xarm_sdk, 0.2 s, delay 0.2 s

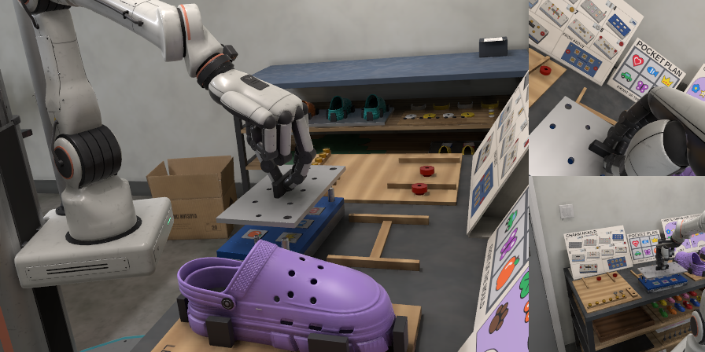R 483 -293 920, 6 0 -100, 88 -47 6, 4, tips 21 52 176, 34 77 178, 10 78 178, -14 61 80, -31 59 72. Base. Camera 481 -1199 1224, -3 95 -31, 99 0 -11
arm.set_servo_cartesian([482.6, -292.8, 919.7, 176.7, -1.6, 62.1])
arm.set_gripper_position(24)
arm.move_thumb(21.3, 52.2, 176.4)
arm.move_index(34.3, 76.5, 178.4)
arm.move_middle(9.7, 78.1, 178.2)
arm.move_ring(-14.1, 61.2, 79.6)
arm.move_little(-31.1, 59.4, 72.3)
base.move(0.0, 0.0, 0.0)

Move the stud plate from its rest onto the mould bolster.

arm.set_servo_cartesian([475.1, -291.1, 905.6, 177.7, -1.5, 62.2])
arm.set_gripper_position(0)
arm.move_thumb(24.5, 81.9, 164.6)
arm.move_index(30.3, 61.4, 172.3)
arm.move_middle(7.8, 64.2, 171.0)
arm.move_ring(-14.3, 61.7, 79.2)
arm.move_little(-30.6, 59.0, 72.4)
base.move(0.0, -0.2, 0.0)
